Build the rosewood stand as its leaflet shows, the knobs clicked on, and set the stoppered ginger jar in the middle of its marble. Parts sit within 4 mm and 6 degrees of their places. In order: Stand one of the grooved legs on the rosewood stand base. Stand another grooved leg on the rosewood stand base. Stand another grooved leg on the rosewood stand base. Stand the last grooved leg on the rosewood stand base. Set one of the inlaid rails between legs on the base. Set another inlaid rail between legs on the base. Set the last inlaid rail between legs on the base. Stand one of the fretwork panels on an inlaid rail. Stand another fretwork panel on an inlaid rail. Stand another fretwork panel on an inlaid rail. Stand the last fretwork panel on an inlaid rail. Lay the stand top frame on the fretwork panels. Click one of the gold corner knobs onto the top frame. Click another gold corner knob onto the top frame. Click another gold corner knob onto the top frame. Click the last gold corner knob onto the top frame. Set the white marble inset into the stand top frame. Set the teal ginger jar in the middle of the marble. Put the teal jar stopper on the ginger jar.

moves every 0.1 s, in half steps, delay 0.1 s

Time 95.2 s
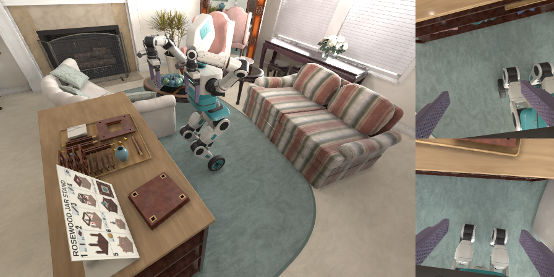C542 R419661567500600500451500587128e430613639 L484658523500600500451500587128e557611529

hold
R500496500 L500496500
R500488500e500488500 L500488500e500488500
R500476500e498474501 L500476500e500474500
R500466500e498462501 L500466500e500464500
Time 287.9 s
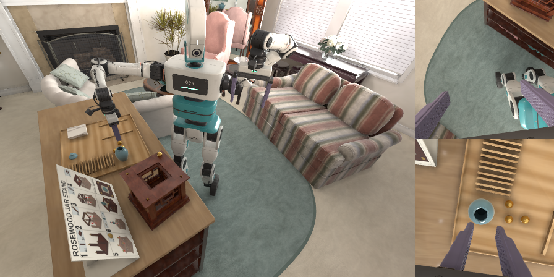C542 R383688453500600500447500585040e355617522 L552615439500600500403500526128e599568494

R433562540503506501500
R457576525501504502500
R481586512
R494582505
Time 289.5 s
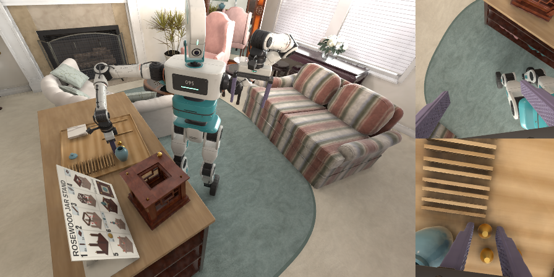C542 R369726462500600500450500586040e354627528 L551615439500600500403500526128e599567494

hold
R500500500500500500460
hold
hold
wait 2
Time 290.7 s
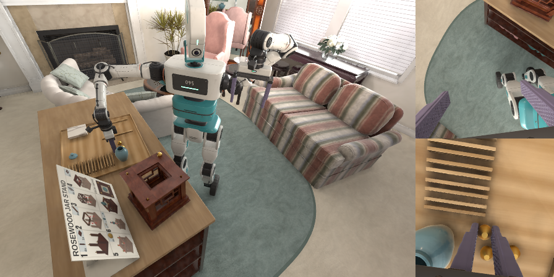C542 R369724462500600500450500586024e354627530 L551615439500600500403500526128e599567494

R500394500e500476518 Le500502500
R500392500e501476511
R502392499e501480506
R500392500e502480499
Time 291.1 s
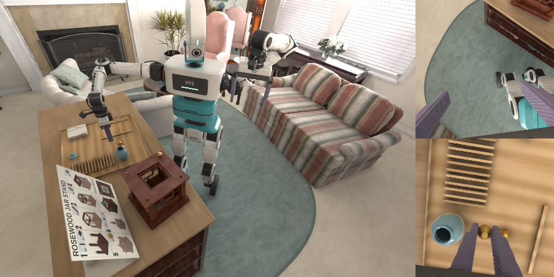C542 R368700461500600499449501586024e353622535 L552615439500600500403500526128e599568494

R500392500
R500402500
R500420500
R499454498
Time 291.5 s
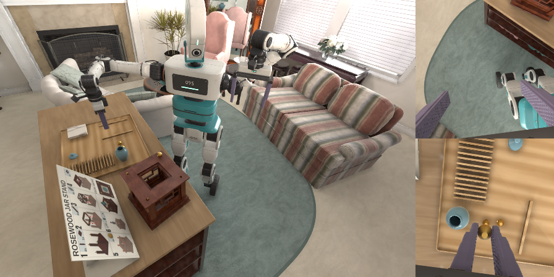C542 R369675462500600499449501586024e354618535 L552615439500600500403500526128e599568494

R499484498
hold
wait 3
R502502499
hold
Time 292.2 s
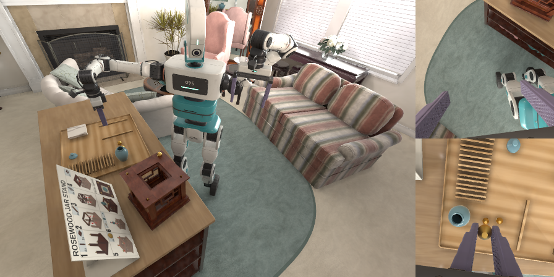C542 R369671461500600500449500586024e354617534 L552615439500600500403500526128e599568494

R500502500
hold
hold
hold
B500500502
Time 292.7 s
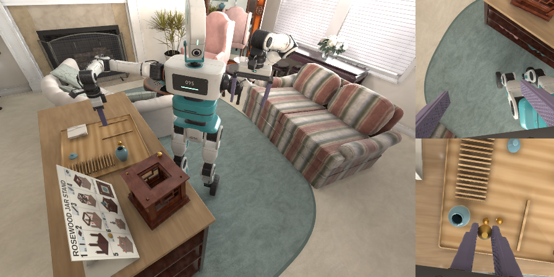C542 R369671461500600500449500586024e354617534 L552615439500600500403500526128e599568494

B500500510
B500500520
R502498499 B500500531
L503500501 B500500540
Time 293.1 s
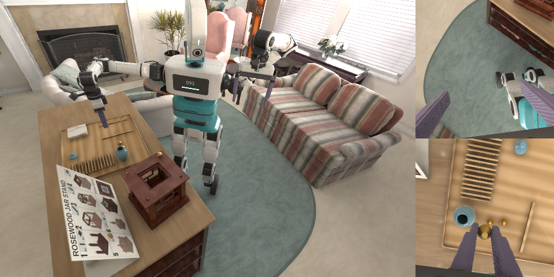C542 R372671456500600500446500584024e354617530 L555615442500600500402500522128e600568498

R501500497 B500500549
R502500499 B500500557
R502500499 B500500564
B500500569
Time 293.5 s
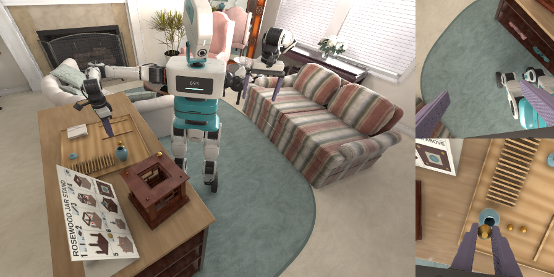C542 R386671438500600500433500574024e356617509 L569615453500600500400500506128e604568514

L501500502 B500500573
B500500576
B500500577
B500500577
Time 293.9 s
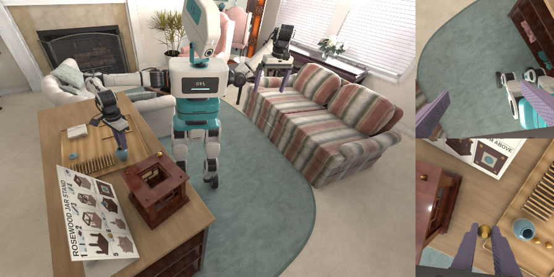C542 R410671416500600500418500557024e364617479 L585615473500600500401500483128e605568539

B500500575
B500500572
L500500500 B500500568
B500500562
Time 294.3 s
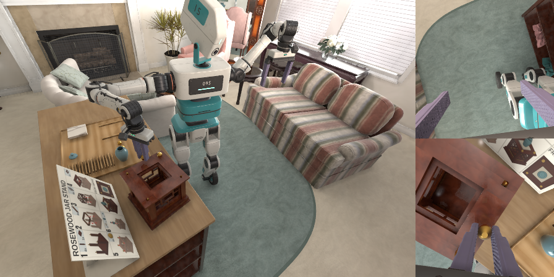C542 R436671401500600500408500539024e380617451 L595615493500600500407500463128e600568565

B500500555
B500500547
B500500538
L499500498 B500500528
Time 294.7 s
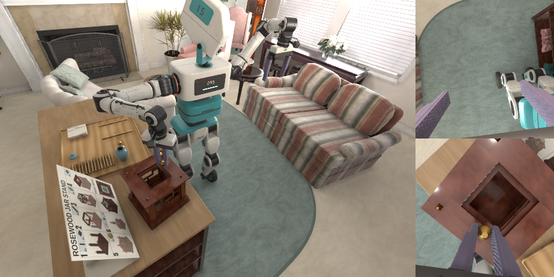C542 R461671393500600500402500521024e396617432 L601615513500600500416500446128e593568584

R498500501 B500500517
R496500500 L499500498 B500500507
L499500498
hold
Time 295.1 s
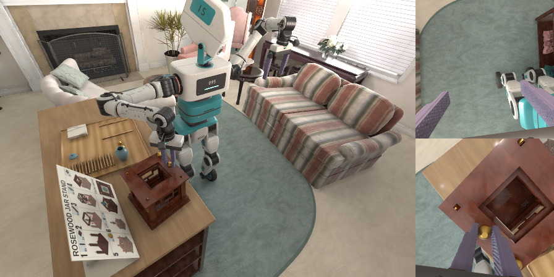C542 R467671392500600500401500517024e402617427 L602615518500600500418500443128e590568589

hold
hold
R487500471500514500500
R473500440500528500500
R466500421500536500500
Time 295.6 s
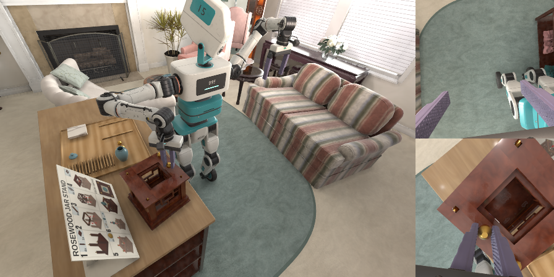C542 R467671391500600500402500518024e402617427 L602615518500600500418500443128e590568589

R464498413498540501500
R464498413498542501500
R464498413498542501500
R465502419498538501500
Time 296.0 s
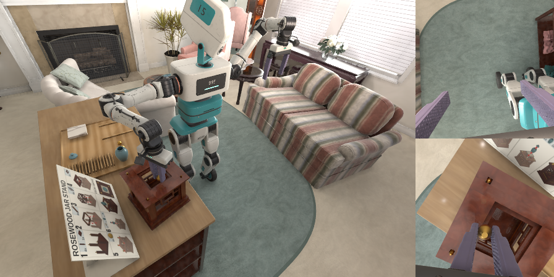C542 R458671371501600501413500549024e407616424 L602615518500600500418500443128e590568589

R469506428498534501500e536488479
R478514444498526501500
R484518461498518501500
R492514480
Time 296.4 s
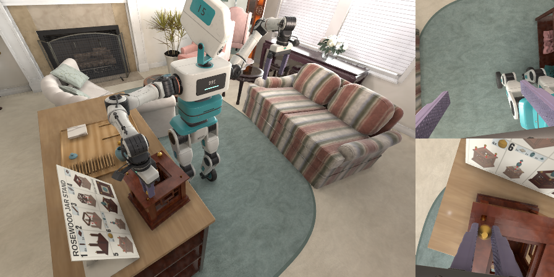C542 R452673355501600502428499570024e414615419 L602615517500600500418500443128e590568589

R497506495498502501500
R500500500
hold
hold
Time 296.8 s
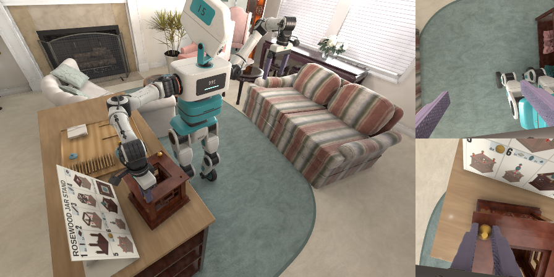C542 R450675353500600501431500572024e416615419 L602615518500600500418500443128e590568589

hold
hold
R502498499
hold
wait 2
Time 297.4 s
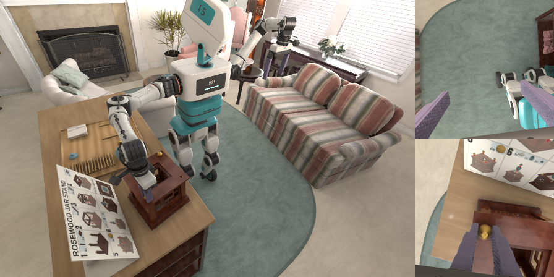C542 R451674353500600501431500572024e416615418 L602615517500600500418500443128e590568589

R496500502
hold
R498504501
R500510500
R500514500498500501500
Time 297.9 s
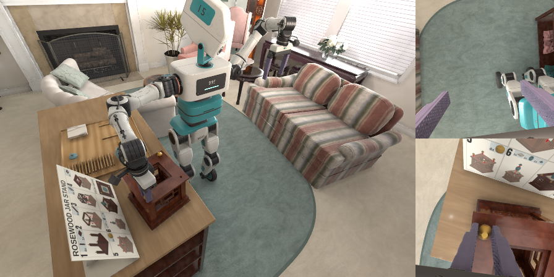C542 R450675353500600501431500572024e415615419 L602615518500600500418500443128e590568589

R500516500
R498518501
R498518501
R498520501
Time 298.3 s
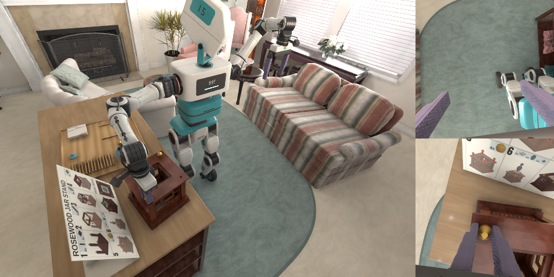C542 R450678353500600500431500572024e415616419 L602615518500600500418500443128e590568589

R497526499
R497526499
hold
hold
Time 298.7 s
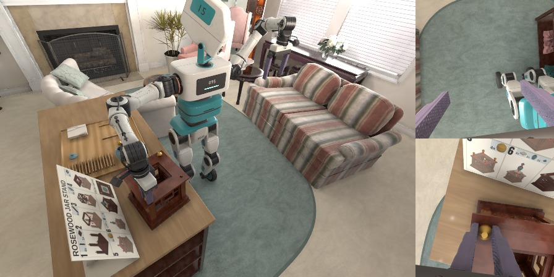C542 R450678353500600499431501572024e415617419 L602615518500600500418500443128e590568589

R497516499
R497506499
R497500499
R498494501
hold
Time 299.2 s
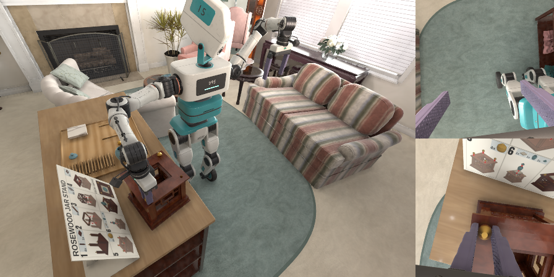C542 R450678353500600500431501572024e415617419 L602615517500600500418500443128e590568589

hold
R498494501
hold
R498498501
R500500500501500502516
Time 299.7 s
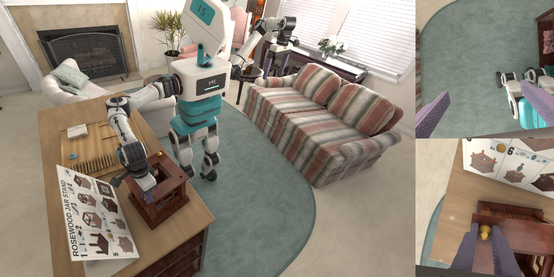C542 R450678353500600499431501572024e414617419 L602615517500600500418500443128e590568589

hold
hold
hold
hold
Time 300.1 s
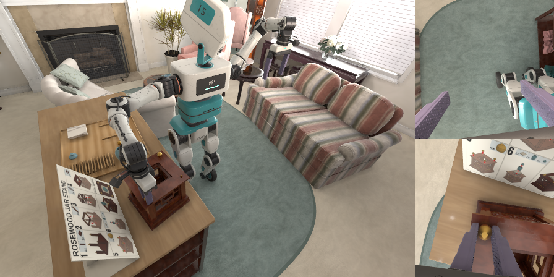C542 R450678353500600500431500572030e415617419 L602615517500600500418500443128e590568589

hold
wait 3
R499502503
R498502501
hold
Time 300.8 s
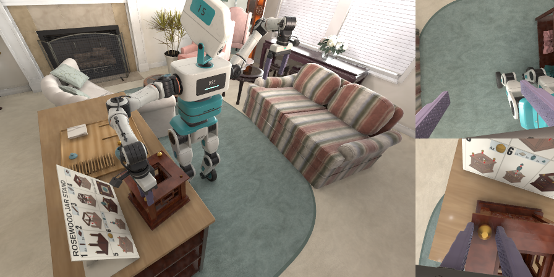C542 R450678353500600500431500572040e415617419 L602615518500600500418500443128e590568589

hold
hold
R500476500
R500454500
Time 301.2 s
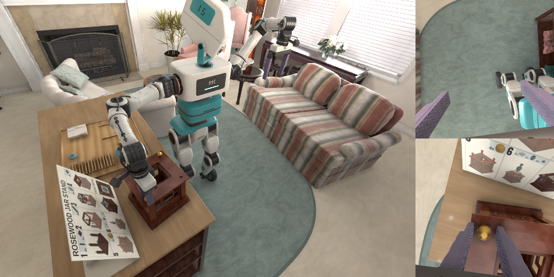C542 R450678353500600500431500572040e415617419 L602615517500600500418500443128e590568589

R501446502
R501452502
R500472500
hold
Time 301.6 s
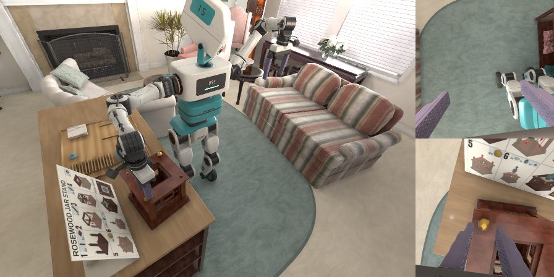C542 R450667353500600500431500572040e416614419 L602615518500600500418500443128e590568589

hold
hold
B500500496
B500500486
B500500473
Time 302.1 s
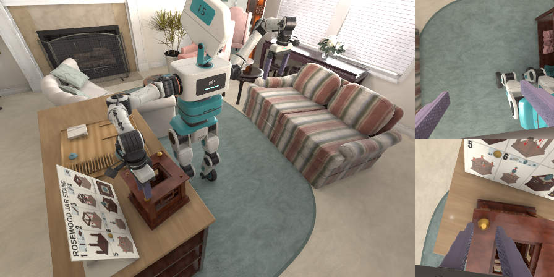C542 R449666353500600500431500573040e416613419 L602615517500600500418500443128e590568589

R496500500 L499500498 B500500459
B500500447
L499500498 B500500438
R498500501 B500500433
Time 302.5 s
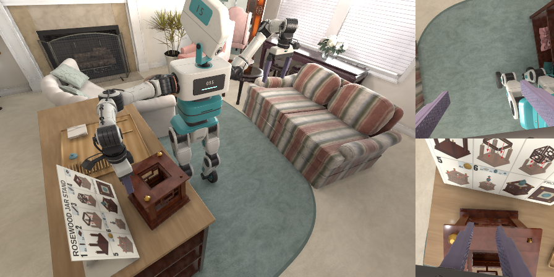C542 R428666360499600500440500580040e403613429 L599615504500600500412500453128e596568577

B500500430
B500500429
B500500432
B500500438
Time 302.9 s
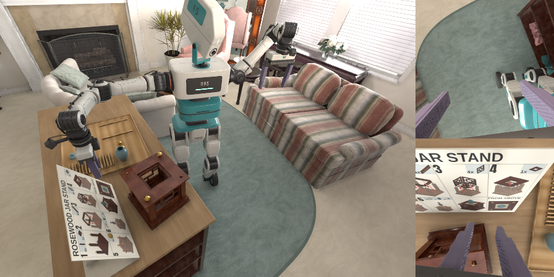C542 R396666375500600500456500590040e382613451 L592615485500600500404500471128e603568553

L500500500 B500500447
R502500499 B500500459
B500500472
R504500498 B500500486
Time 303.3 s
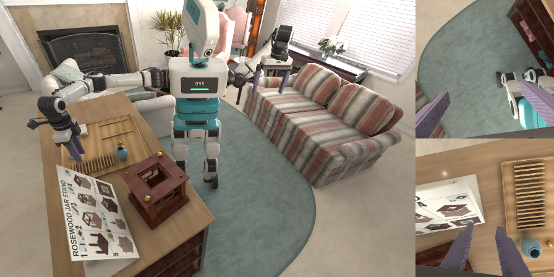C542 R369666395500600500473500596040e370613470 L581615467500600500401500488128e605568534

R504500498 L504500503
hold
L500500500
hold
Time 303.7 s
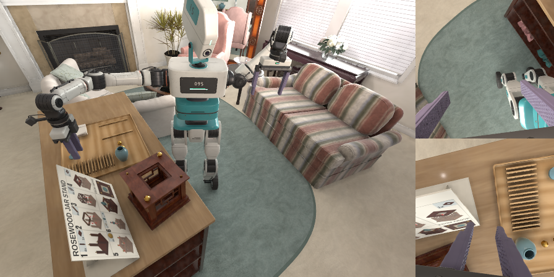C542 R365666399500600500477500597040e369613473 L579615464500600500400500492128e605568532

hold
hold
R501502506
R506518533500496500500
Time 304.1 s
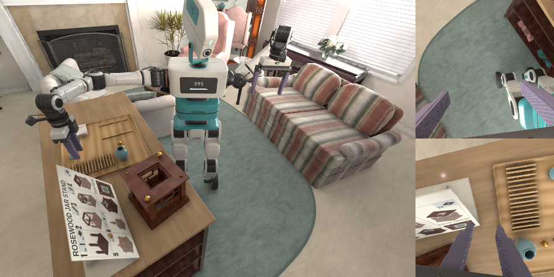C542 R365667399500600500477500597040e369613473 L579615464500600500400500492128e605568532

R511534564500492500500
R516544587500490500500
R518548595502490499500
R518552596502488499500
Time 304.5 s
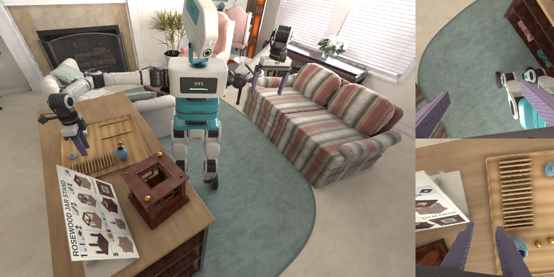C542 R367673411499600500472500596040e362618486 L579615464500600500400500492128e605568532

R518552596501488497500
R518552596501488497500
R518552596502488499500
R517550597502490499500e500530590
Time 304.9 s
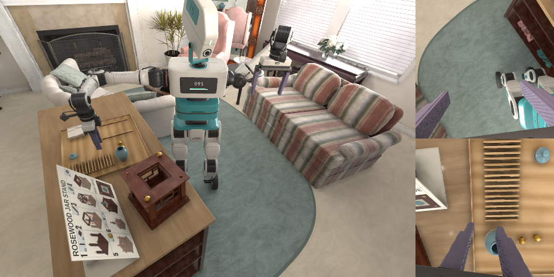C542 R371684433499600499464501593040e356626506 L579615464500600500400500492128e605568532

R518550596502490499500e505534592
R518552596504488498500
R517556593504488498500
R515566580502490499500
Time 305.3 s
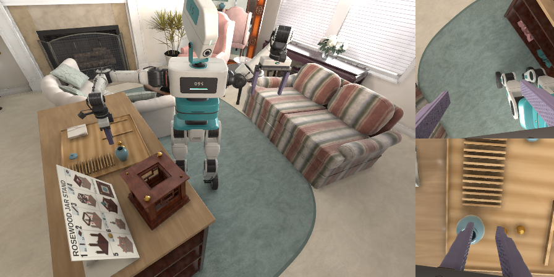C542 R375696454499600500456500590040e357632527 L579615464500600500400500492128e605568532

R514572565500492500500
R508572545e514506540
R504562525502498499500
R502536508
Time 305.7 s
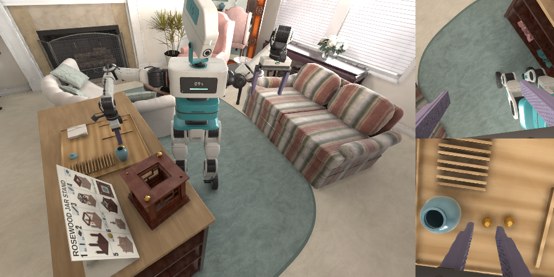C542 R378711469499600500451500587040e361633541 L579615464500600500400500492128e605568532

hold
hold
hold
hold
R500500500
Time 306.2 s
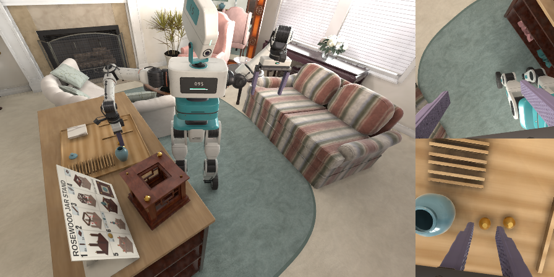C542 R378716470500600501450499587040e361633541 L579615464500600500400500492128e605568532

R500512500
R498532501
R498546501497500499500
R500548500
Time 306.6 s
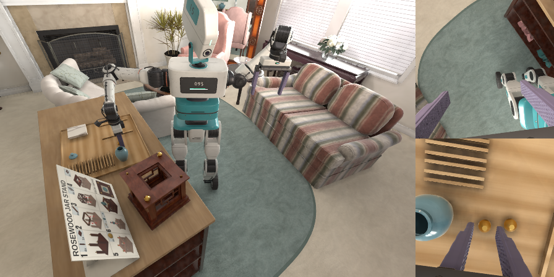C542 R378719470499600501450499587040e360633540 L579615464500600500400500492128e605568532

R500536500e498506492
R500516500
hold
hold
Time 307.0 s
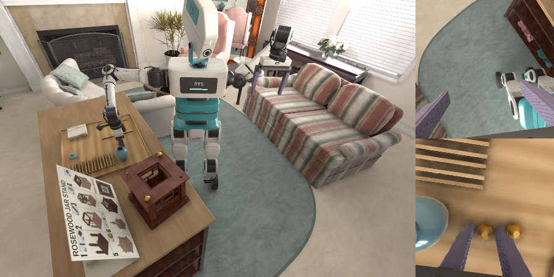C542 R378727470500600500450500587040e360633538 L579615464500600500400500492128e605568532

R500500500500498500460
hold
R500500500500500500500
hold
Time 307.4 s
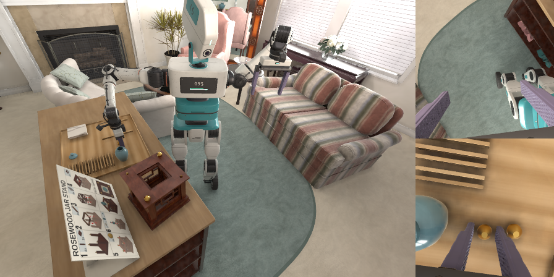C542 R378727470500600500449500586027e360633539 L579615464500600500400500492128e605568532

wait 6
R501498497
hold
hold
hold
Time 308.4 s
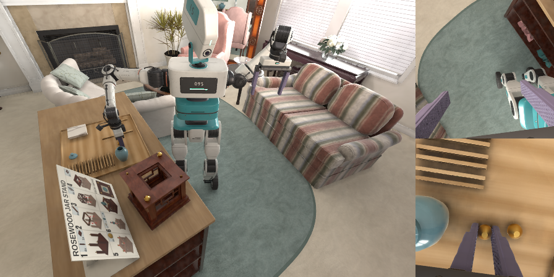C542 R378727470500600500450500586024e360633538 L579615464500600500400500492128e605568532

R499464498
R501428497
R505412493500502500500e506504515
R510406484502506499500e498504496
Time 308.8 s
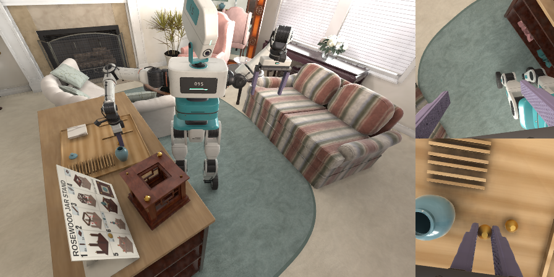C542 R378716469500600499450501587024e361633541 L579615464500600500400500492128e605568532

R516410467502510499500e488502468
R524422451503512501500
R533440433503516501500
R539456419500522500500
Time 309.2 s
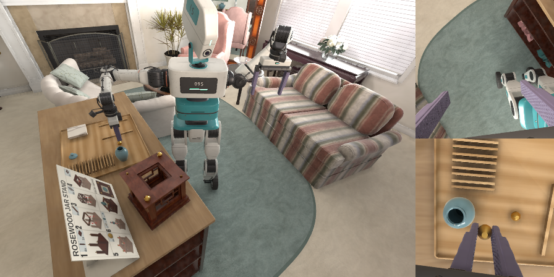C542 R381699463500600500456500590024e359633534 L579615464500600500400500492128e605568532

R543464414500524500500
R543466414499522498500
R543466414497522499500
R543466414498522501500
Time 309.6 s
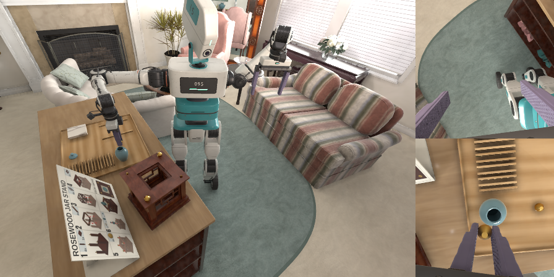C542 R392690442500600501474499597024e356627510 L579615464500600500400500492128e605568532

R542466415498522501500
R541466413497524499500e528466411
R542468415499524498500
R541466413498522501500
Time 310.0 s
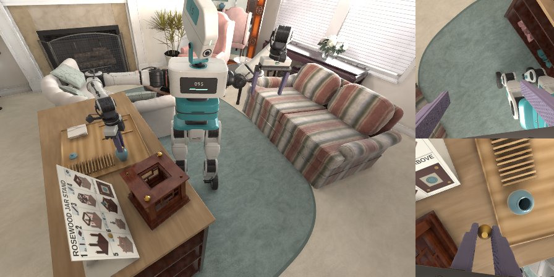C542 R401682423500600501492499600024e361620488 L579615464500600500400500492128e605568532

R542468415498522501500
R543466414498522501500
R543466414498522501500
R542470415498522501500e563474431
